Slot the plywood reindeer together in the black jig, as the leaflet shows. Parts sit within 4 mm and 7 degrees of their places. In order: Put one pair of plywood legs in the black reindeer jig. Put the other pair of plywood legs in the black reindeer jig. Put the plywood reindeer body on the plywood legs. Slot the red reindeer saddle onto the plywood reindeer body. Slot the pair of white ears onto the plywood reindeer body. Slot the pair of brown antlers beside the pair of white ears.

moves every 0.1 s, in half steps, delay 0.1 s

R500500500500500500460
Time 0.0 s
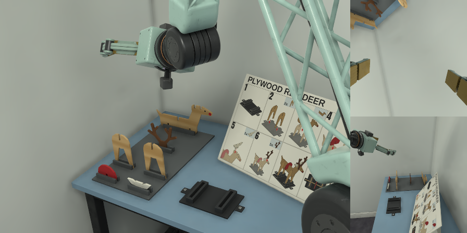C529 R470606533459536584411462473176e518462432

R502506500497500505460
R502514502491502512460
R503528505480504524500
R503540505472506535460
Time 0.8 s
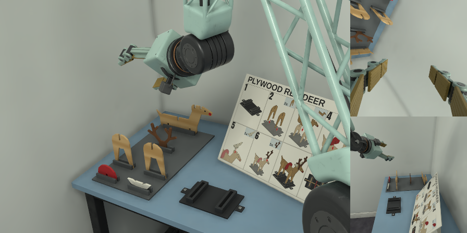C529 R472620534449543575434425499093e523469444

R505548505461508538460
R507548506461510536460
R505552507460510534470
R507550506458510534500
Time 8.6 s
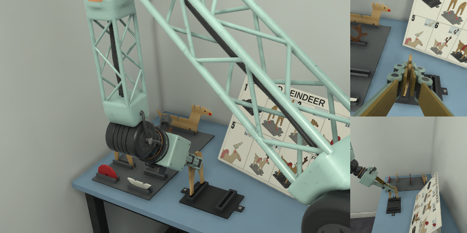C529 R502684518541567562583500445005e472511458

R500510502
R498510500
R500512498
R500512500
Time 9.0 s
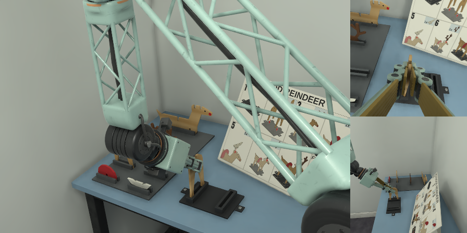C529 R502687518542567562583500444005e471513459

R500510500
R500510500
R500510500
R500508500
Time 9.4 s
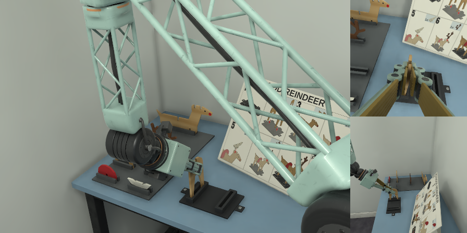C529 R502689518542566562583500444005e471515461

hold
hold
R500500500
hold
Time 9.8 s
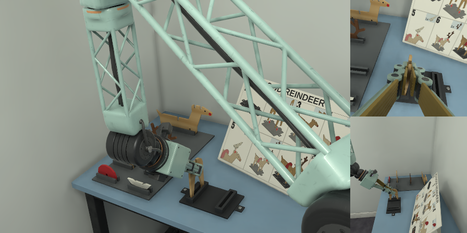C529 R502689518542566562583500445005e470515461

hold
hold
R500500500500500500510
R500500500500500500504
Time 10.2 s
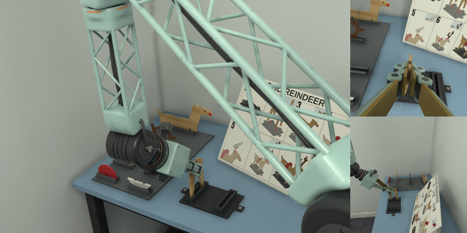C529 R502689518542566562583500444005e471515461

hold
hold
hold
hold
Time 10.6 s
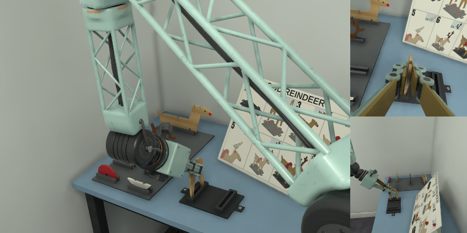C529 R502689518542566562583500444010e471515461

hold
R500482500500500500518
R500460500
R498440500
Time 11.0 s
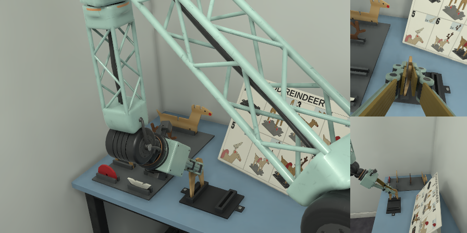C529 R502685518542566562583500444011e472511459

R496432501500498500500
R482430506500490500500
R464436513500480500500
R447460519502472498500
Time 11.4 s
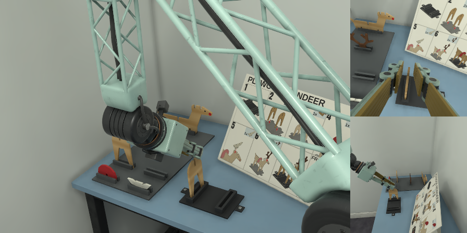C529 R498670519536567565587500451028e478497451

R438484523502466498506
R433500524502462498500
R433502524502462500500
R433502524502460502500
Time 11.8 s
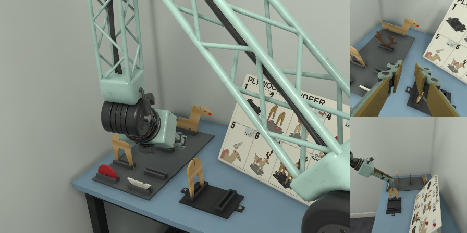C529 R486668523522566572596499472034e478496449

R436504529502460502500
R442504532502460502500
R444506539502458502500
R450506542501458504500
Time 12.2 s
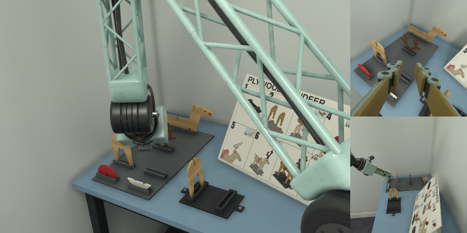C529 R472669530501565576600498500034e480497452

R453508547501458504500
R456508552501460504500
R459508554501460504500
R460510559501458504500
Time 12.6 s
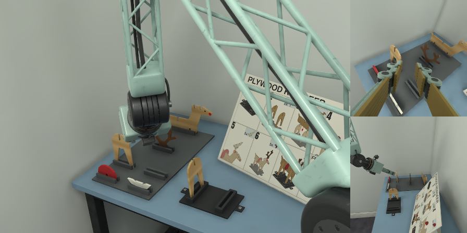C529 R461670542477564573595498531034e491500462

R464512560501458504500
R466512560501458504500
R469510557501460504500
R477510546499468504500
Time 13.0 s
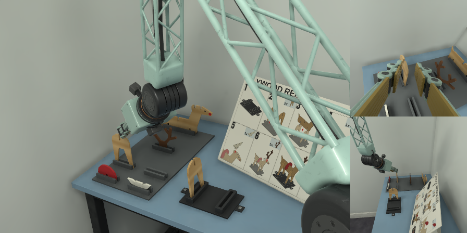C529 R453672555457563564583498556034e502505471

R487506532499476504500
R492502517
R499502506
hold
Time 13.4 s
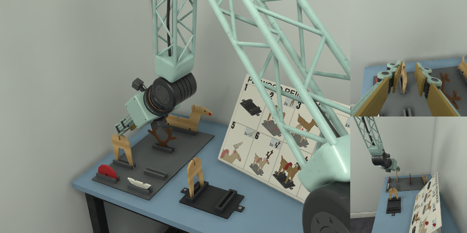C529 R451673559450563559576500565034e506508475

hold
R498508502500492500500
R493516505500486500500
R490524506500478502500
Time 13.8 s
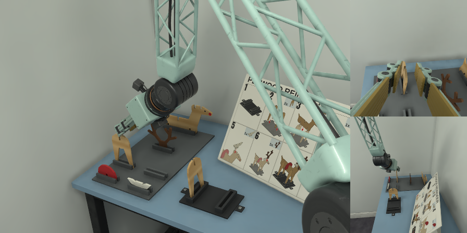C529 R450674559448563558574499568034e507508476

R489532506500470502500
R488542510500468502500
R483550511500472502500
R483548511500484502500
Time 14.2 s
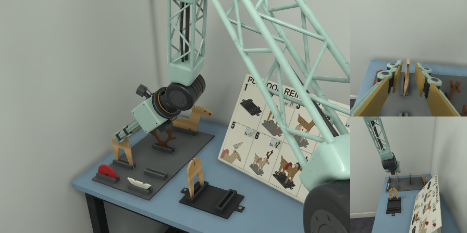C529 R447683562436563544557500582034e513519485

R486540509500494502488
R493526505
R498512502
R500504500
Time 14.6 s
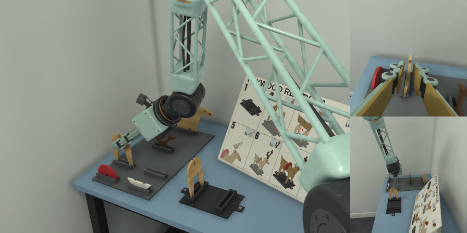C529 R445689563434562542555500584022e512526488

hold
hold
R500498498500500500478
hold
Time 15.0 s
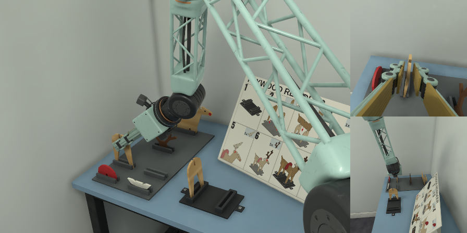C529 R445690563435562543555500584022e512526488

R500500500
hold
hold
hold
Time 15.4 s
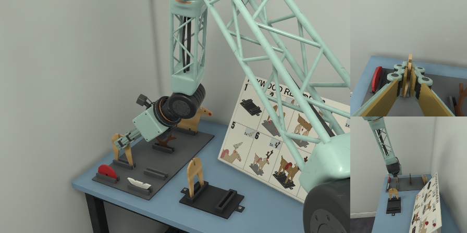C529 R445689563435562543555500584005e512526488

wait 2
R500480500
R500456500
R505428497500502500500
R510416492500506500500
R528416477498514500500
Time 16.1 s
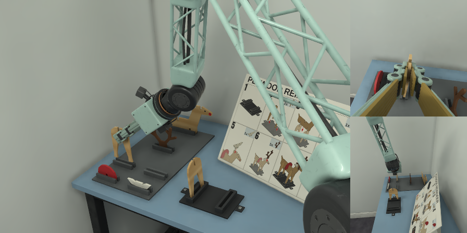C529 R446678562435562544556500583005e514514482

R544426467500524500500
R554442459500532500500
R559460456500536498500
R561468454500538498500
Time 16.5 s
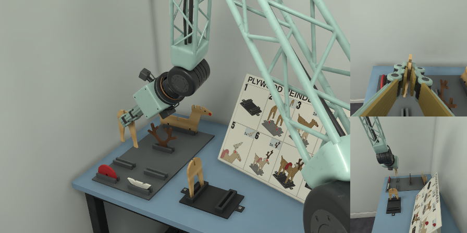C529 R454664556442562554569501573005e515501473

R564470453498540498500
R564474453498540498500
R564474453498540498500
R566478453499540496500
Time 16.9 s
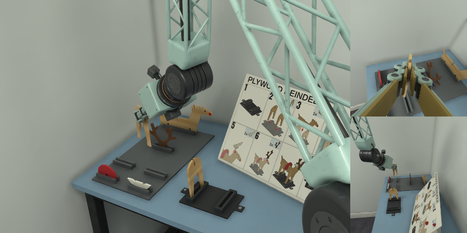C529 R469657544461562568588501548005e511488461

R564482453501540496500
R564488453501542496500
R566492451501542496500
R566496451501542496500
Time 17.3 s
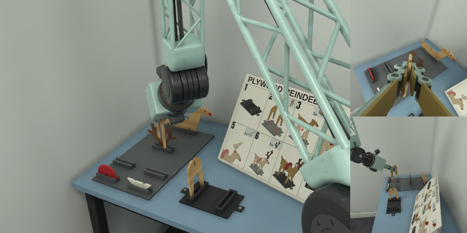C529 R483653534482562576598501522005e505483453

R566502451499542496500
R564506453499542496500
R564508453500542498500
R564514451501542496500
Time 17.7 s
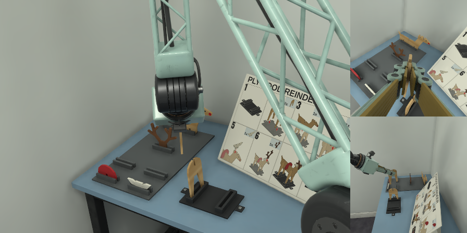C529 R498653523504563578600502494005e498482449

R566518451499542496500
R564522451499542496500
R564530453499540496500
R557546457499536496500
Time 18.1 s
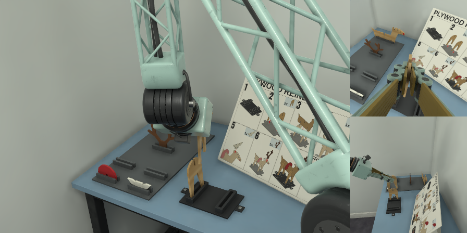C529 R512656512526563574594501466005e490486448

R549560464500532498500
R535568473500524498500
R522570482498516498500
R513568488498510498500
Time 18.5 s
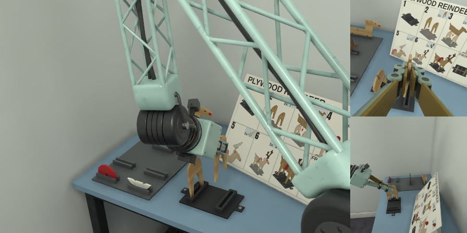C529 R521669505540562567586501448005e481501457

R508562493498506500500
R503554497
R502544498
R500524500
